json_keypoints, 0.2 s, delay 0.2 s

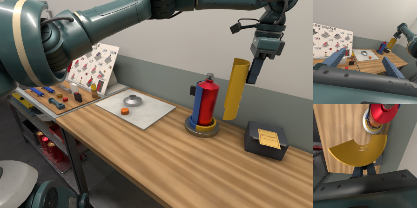R 32 -779 282, 3 3 -100, 84 -54 1, 12. L 426 113 326, 18 -98 -7, -98 -18 9, 110. Base. Camera -398 -381 461, 86 -20 -48, -21 -98 2
{"right": {"points": [27.8, -782.9, 402.2, 18.4, -770.6, 282.2, 45.1, -787.7, 282.5]}, "left": {"points": [404.4, 231.0, 334.8, 361.8, 101.3, 332.0, 489.2, 124.9, 320.7]}, "base": [0.0, 0.0, 0.000]}

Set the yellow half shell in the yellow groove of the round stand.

{"right": {"points": [74.1, -793.1, 335.9, 72.3, -783.2, 215.9, 85.6, -798.1, 216.2]}, "left": {"points": [404.4, 231.3, 334.2, 361.9, 101.6, 331.5, 489.2, 125.3, 320.2]}, "base": [0.0, 0.1, 0.000]}
